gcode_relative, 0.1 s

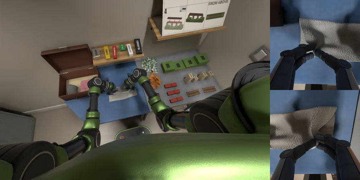R 494 -66 71, 5 4 -100, 0 -100 -4, 0, tips 0 -6 141, 12 9 144, -12 9 144. L 494 81 70, 5 -4 -100, 0 -100 4, 0, tips 0 7 141, 12 -8 144, -12 -8 144. Base. Camera 92 -14 939, 40 -10 -91, -24 -97 0

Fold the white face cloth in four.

T1 G91 G1 X-4.4 Y0.1 Z-7.4 A-0.4 B0.5 C-0.1 S0.0
T2 G91 G1 X-4.4 Y0.2 Z-7.4 A0.5 B0.5 C-0.2 S0.0
